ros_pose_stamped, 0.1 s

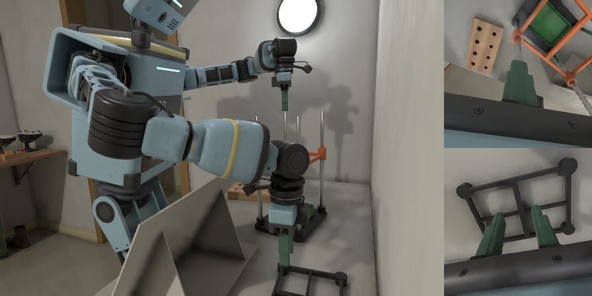R 496 -324 836, 0 0 -100, 14 99 0, 36. L 481 172 1113, 1 -2 -100, 2 -100 2, 0. Base. Camera 517 -867 1176, -26 95 -19, 97 25 -6
right_pose: {position: {x: 0.4964, y: -0.3243, z: 0.8357}, orientation: {x: -0.070, y: -0.998, z: -0.002, w: 0.002}}
right_gripper: {position: 0.0357}
left_pose: {position: {x: 0.4808, y: 0.1717, z: 1.1132}, orientation: {x: 1.000, y: 0.008, z: 0.003, w: 0.009}}
left_gripper: {position: 0.0000}
base: {forward: 0.0000, left: 0.0000, turn_left: 0.000}

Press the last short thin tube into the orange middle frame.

right_pose: {position: {x: 0.4995, y: -0.3238, z: 0.8380}, orientation: {x: -0.070, y: -0.998, z: -0.001, w: 0.001}}
left_pose: {position: {x: 0.4808, y: 0.1731, z: 1.1137}, orientation: {x: 1.000, y: 0.008, z: -0.003, w: 0.006}}
